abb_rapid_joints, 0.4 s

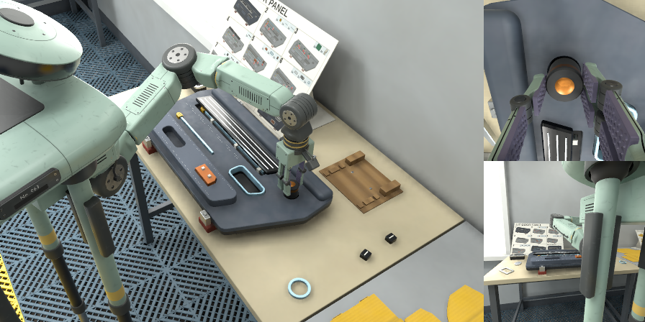R joints -10 108 86 102 72 90 16, 585 -338 917, 1 0 -100, -95 32 -1, 38. Torso joints 618. Base. Camera -243 -817 1903, 57 45 -69, 62 -79 0
MoveAbsJ [-9.8,107.7,85.7,102.0,72.1,90.2,16.0], vmax, fine, tool0;
g_MoveTo 38.0;
Set_torso [618.4];
Set_base [0.0,0.0,0.0];

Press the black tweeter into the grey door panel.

MoveAbsJ [-9.8,106.2,87.5,103.1,74.0,88.4,15.5], vmax, fine, tool0;
g_MoveTo 28.7;
Set_base [0.1,-0.1,0.0];
